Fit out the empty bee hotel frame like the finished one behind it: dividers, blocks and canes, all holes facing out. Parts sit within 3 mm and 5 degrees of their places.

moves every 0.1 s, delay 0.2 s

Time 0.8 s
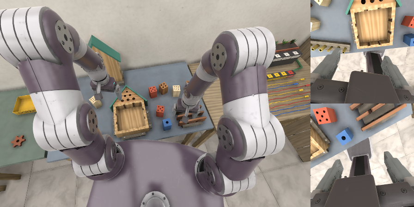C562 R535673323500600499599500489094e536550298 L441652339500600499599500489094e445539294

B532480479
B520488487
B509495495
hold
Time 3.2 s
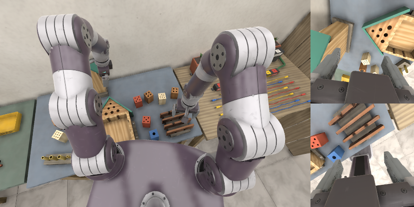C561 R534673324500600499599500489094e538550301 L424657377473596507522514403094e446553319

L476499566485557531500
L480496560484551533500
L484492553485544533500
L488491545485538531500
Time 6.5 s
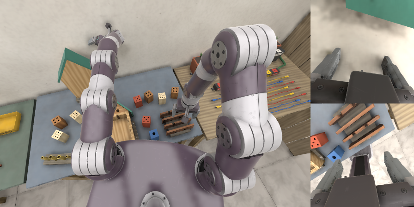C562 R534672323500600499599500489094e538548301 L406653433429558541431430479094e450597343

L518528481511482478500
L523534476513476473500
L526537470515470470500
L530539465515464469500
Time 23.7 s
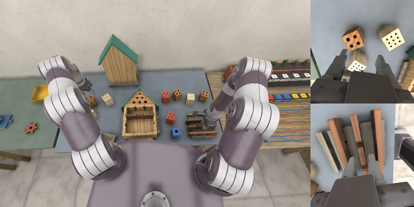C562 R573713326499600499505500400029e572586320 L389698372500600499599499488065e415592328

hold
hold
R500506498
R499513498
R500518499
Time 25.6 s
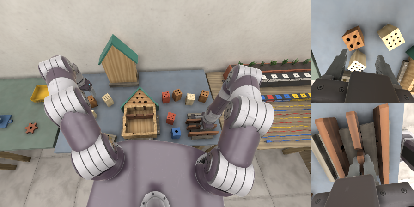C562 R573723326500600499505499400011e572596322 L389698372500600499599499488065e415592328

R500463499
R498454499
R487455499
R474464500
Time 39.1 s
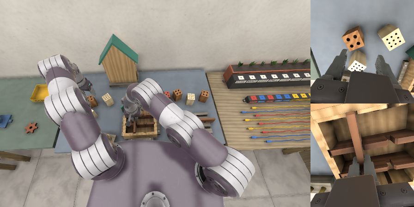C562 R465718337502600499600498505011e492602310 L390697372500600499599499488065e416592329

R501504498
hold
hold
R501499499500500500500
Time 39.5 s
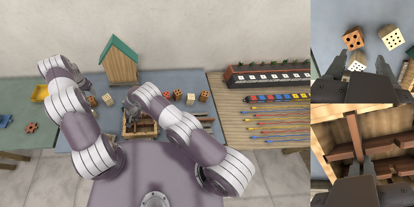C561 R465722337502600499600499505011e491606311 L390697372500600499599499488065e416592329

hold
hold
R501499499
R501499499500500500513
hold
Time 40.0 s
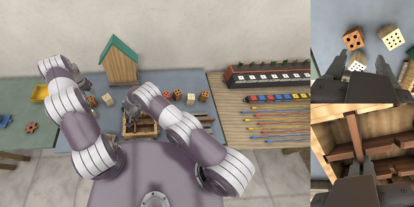C562 R465722337502600499600498505011e491606310 L390697372500600499599499488065e416592329

hold
hold
hold
R501491498
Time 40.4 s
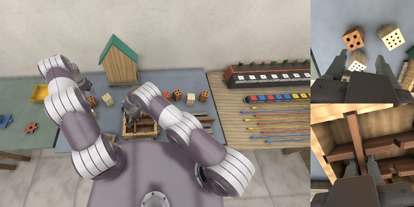C562 R465722337502600499600498505024e491606310 L390697372500600499599499488065e416592329

R502480498
R510469499500504500500
R520463499500510500505
R534468499500516500500
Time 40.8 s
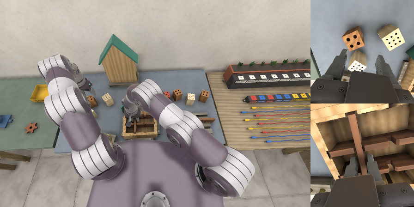C562 R466716337501600500600499505024e491602310 L390697372500600499599499488065e416592328

R547479499499520500500
R555487499499522499500
R557491499500523499500
R557493499500523499500
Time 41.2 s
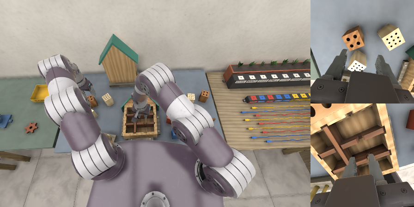C561 R482705337501600499598499480029e499586313 L390697372501600499599499488065e416592329

R557494499500523499500
R557496499500523500500
R558497499500523500500
R558498499500523499500
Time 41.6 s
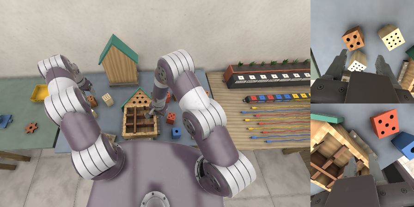C562 R505702337501600499586499448029e512578318 L390697372501600499599499488065e416592328

R557499499500523499500
R557500499500523499500
R557500500500523500500
R558501500500523500500
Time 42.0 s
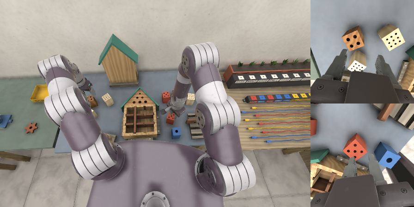C562 R529702337500600499563499423029e530575324 L390697372500600499599499488065e415592328

R558502500500523500500
R558503499501523499500
R556505499501522499500
R549513499500520500500
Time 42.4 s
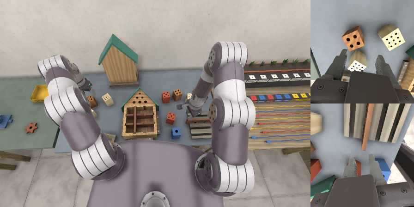C562 R553702337500600499533499406029e550576326 L389697372500600499599499488065e415592328

R541520500500517500500
R525522500500511500500
R510520499
R502512499
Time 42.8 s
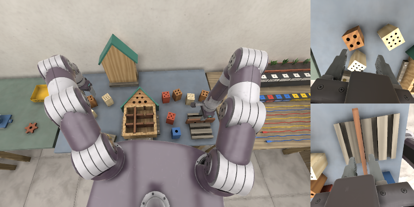C562 R572709337499600499507499400029e567581325 L389697372500600499599499488065e415592329

R500504499501500499500
hold
hold
R500505499
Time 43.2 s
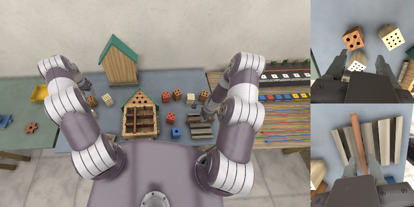C562 R573713337500600499505499400029e570587326 L389697371500600499599499488065e415592328

R500512499
R500517499
R500519499
R500515499
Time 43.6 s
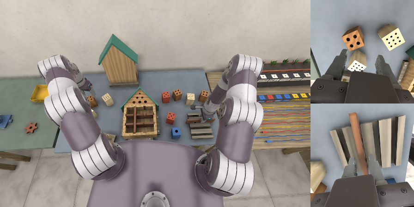C562 R573717337500600499505499400029e570589327 L389697372500600499599499488065e415592328

R501510499
hold
hold
R500499499501499500471
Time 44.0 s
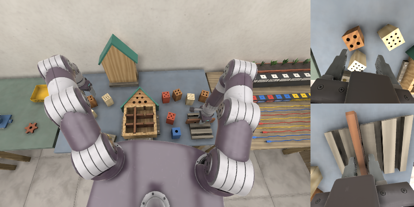C562 R573723337500600499505499400029e570596328 L389697371500600499599499488065e415592328

hold
R500499499500500500500
hold
hold
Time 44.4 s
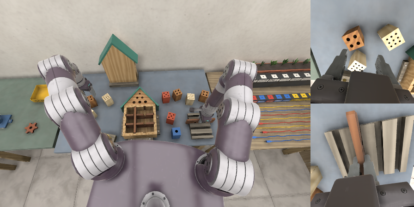C562 R572723337500600500506500400011e570596329 L389697372500600499599499488065e415592328

hold
R501490499
R501479499
R501466499
R499456499500499500500
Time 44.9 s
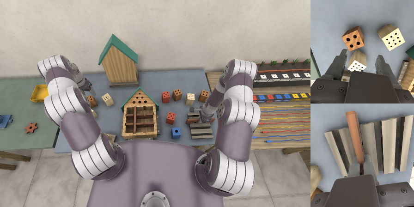C562 R572721337500600500505500400011e570595328 L389697371500600499599499488065e415592328

R491455499500495500500
R480462499499490500500
R466474499499483500500
R455485499499477501500
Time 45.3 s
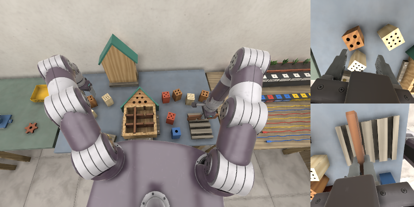C562 R571705337500600500509500400011e567579324 L389697372500600499599500488065e415592328

R449492499499475501500
R448494499499475501500
R448496499499475501500
R448497500499475501500
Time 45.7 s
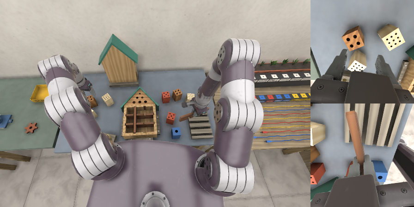C562 R554697337500600499538499408011e552571323 L389697372500600499599499488065e415592328

R448498500499475501500
R448498499499475501500
R448499500499475501500
R448500499499475502500
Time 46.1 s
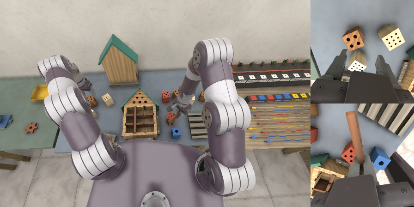C562 R531696337501600497569497428011e534570322 L390697372500600499599500488065e415592328

R448501499499475502500
R448502499500475502500
R448503499500475502500
R449505499499475502500
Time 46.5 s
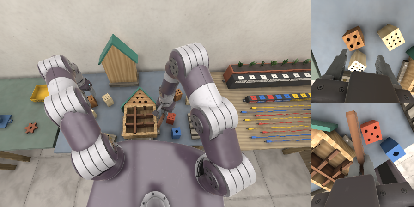C562 R509696338501600496591497458011e518573318 L390697372500600499599500488065e415592328

R452509499499476501500
R459513500500479502500
R475515499500487502500
R492515499
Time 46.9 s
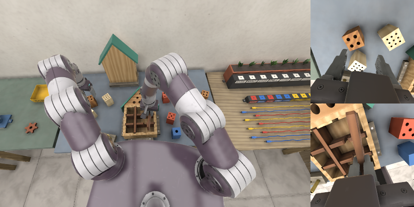C562 R488699338502600495600498494011e505579314 L390697372500600499599500488065e416592329

R500510499
hold
hold
hold
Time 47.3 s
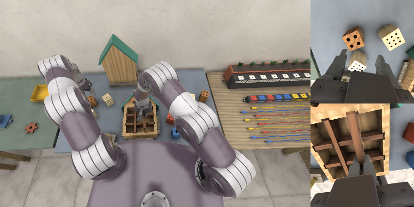C562 R481705338501600495600500505011e501586314 L390697372500600499599499488065e416592328

R500500500500499501500
R500501500500499502500
R501503500
R501505499500500501500
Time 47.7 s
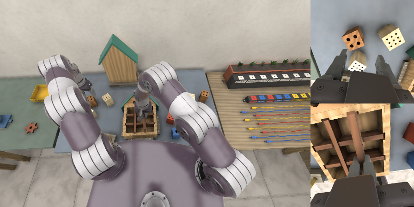C562 R481705338500600495600500505011e501586314 L390697372500600499599499488065e416592329

R501505500501500501500
R500504501
R500503501502500501500
R500503501503500501500
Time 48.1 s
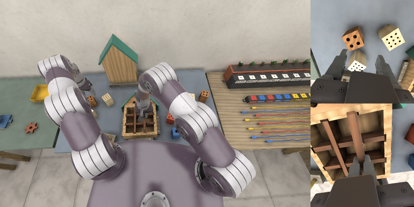C562 R481707338498600496600502506011e501587315 L390697372500600499599499488065e415592329

R500502500503499500500
R500501499502499500500
hold
hold
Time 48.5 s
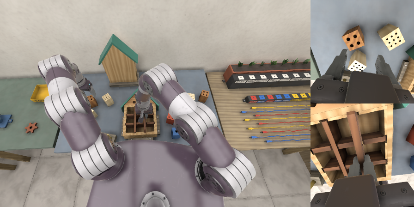C561 R481709338498600498600502506011e501588315 L390697372500600499599499488065e416592329

hold
R500506500
R500513500
R500520499
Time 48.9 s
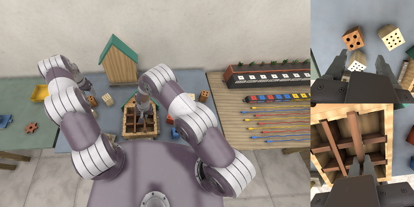C561 R481709338498600499600502506011e500588314 L390697372500600499599499488065e416592329

R500523499
R500520499
R500514499
R500508499
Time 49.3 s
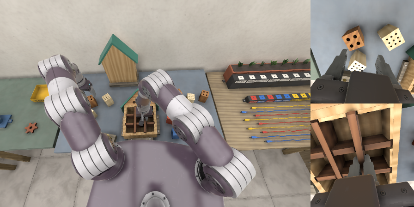C562 R481718338498600499600502506011e499596316 L390697372500600499599499488065e415592329

R500505499
hold
hold
R500504499500500501513
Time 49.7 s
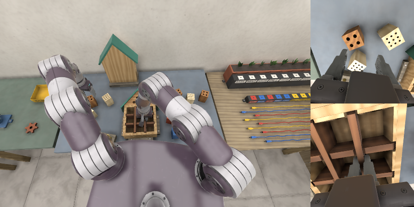C561 R481721339499600499600501506011e499599317 L390697372500600499599500488065e415592329

R501501499
R501491499
R502477499
R508467501
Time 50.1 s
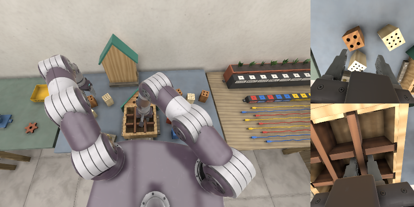C562 R481721338498600499600502505024e499600316 L390698372500600499599499488065e416592328

R516464505500501500540
R528472513500502500540
R539482519500502499511
R545489522500502499500
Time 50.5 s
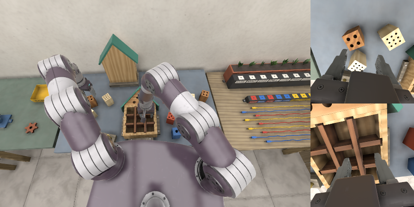C561 R485708340497600500600503505064e503588316 L390697372500600499599499488065e416592329

R547493522500502499500
R547495522500503499500
R547496522
R547497522500502499500
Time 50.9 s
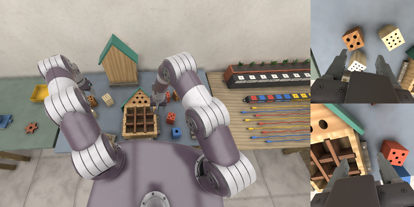C562 R504703350498600500600502502065e516583321 L390697372500600499599499488065e415592328

R547498522500503499500
R547499523500503499500
R547500523
R546501523501502499500
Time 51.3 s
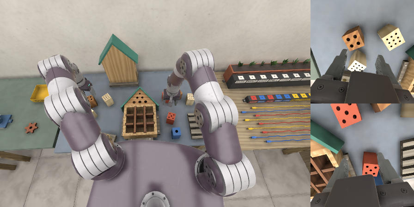C562 R524702360498600499600502498065e530583327 L390697372500600499599499488065e415592328

R547502522501503499500
R546503522500503499500
R546505522500503499500
R544508521
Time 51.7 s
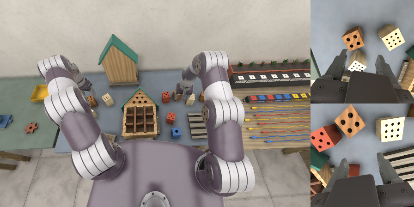C562 R543703370498600499600502494065e544587330 L390697371500600499599499488065e415592328

R538512518501502499500
R523515511
R509515503
R502509500
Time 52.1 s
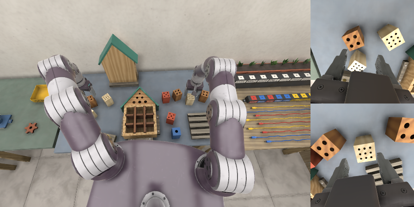C562 R559708378499600499600501491065e555597332 L389697371500600499599499488065e415592328

hold
hold
hold
R501504498
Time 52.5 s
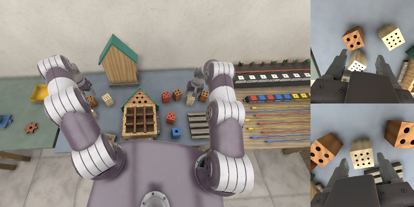C562 R561711379499600500600501491065e556602333 L389697371500600499599499488065e415592328

R501509497
R501512497500501499500
R501512498
R500509499500500500500
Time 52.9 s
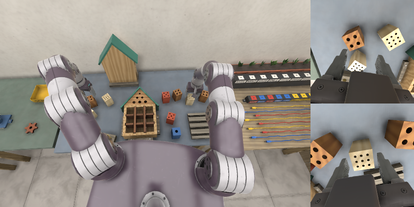C562 R561714378500600500600500491065e556603333 L389697371500600499599499488065e415592328

R501505499
R501502499
hold
hold
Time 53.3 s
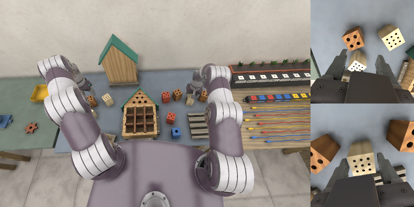C562 R561718378500600499600500490065e556607333 L389697371500600499599499488065e415592328

R501499499500500500472
hold
hold
hold
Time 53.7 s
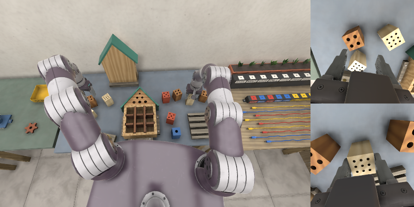C562 R561718378500600499600500490049e556608333 L389697371500600499599499488065e415592328

R500497499
R500489499
R501478499
R501464499
R500454498
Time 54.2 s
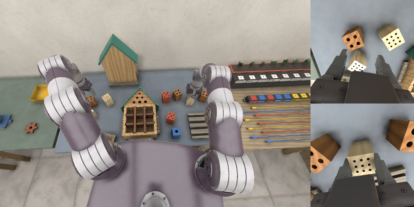C562 R560716378500600499600500490049e555606333 L389697371500600499599499488065e415592328

R495450496
R487454494499499500500
R473465490499498500500
R459477485500497501500
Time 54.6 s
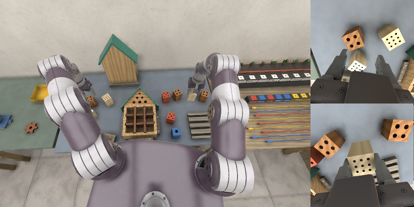C562 R560699378500600500600500490049e555590330 L389697371500600499599499488065e415592328

R452486482500497501500
R450491481499497500500
R450494482499497500500
R450496482500497501500
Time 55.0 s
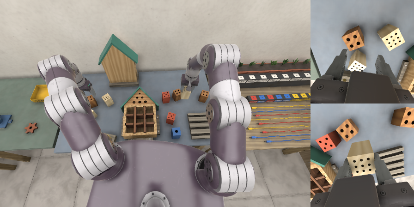C562 R544688373500600500600500494049e545578326 L389697371500600499599499488065e415592328

R450497481500497501500
R450498481500497501500
R450500482500497501500
R450502482500497501500
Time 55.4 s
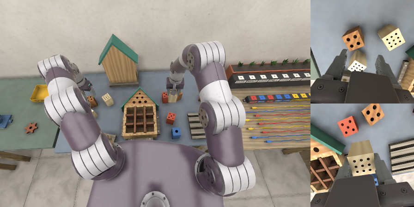C562 R522686366501600500600499498049e532574323 L390697371500600499599499488065e415592328

R450504482500497500500
R452507482500497500500
R461516485
R472524489499498501500
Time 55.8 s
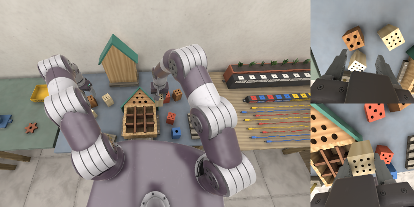C562 R501687359501600500600499502049e518575319 L390697371500600499599499488065e415592328

R486524494
R496518497
R501509499501500501500
R501502499
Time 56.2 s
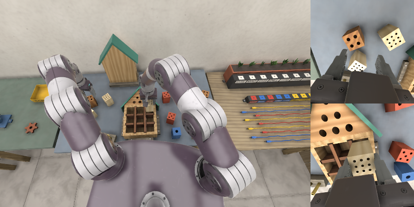C562 R489696354501600499600499505049e510583318 L390697372500600499599499488065e416592328

hold
hold
R500500499
R500501499
